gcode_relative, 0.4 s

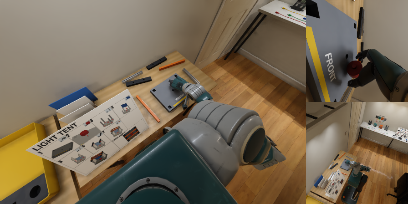R 352 -439 65, 35 -62 -71, 87 49 0, 80, tips 15 -1 125, 24 94 126, 6 94 125, -10 40 64, -22 39 57. Base. Head -35 63. Camera 101 -41 662, 36 -26 -90, -58 -81 0

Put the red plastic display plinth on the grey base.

G91 G1 X-0.5 Y-0.2 Z4.9 A0.0 B0.0 C0.0 S80.1
M100 (ring) 0.1 -0.1 2.1
M100 (little) 0.4 -0.2 3.1
